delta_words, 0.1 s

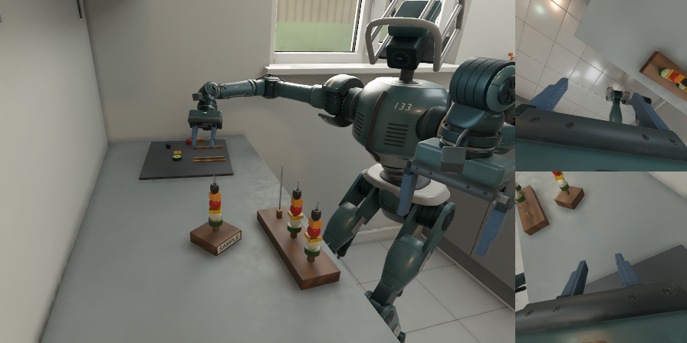R -172 387 1033, -3 68 -73, -100 0 4, 49. L 285 276 417, 0 100 0, -59 0 80, 110. Base. Camera 508, 1 42 91, 100 -3 0

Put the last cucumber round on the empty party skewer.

R left 46 up 3 away 48 tipaway 1 cw 5 L right 0 B500500500
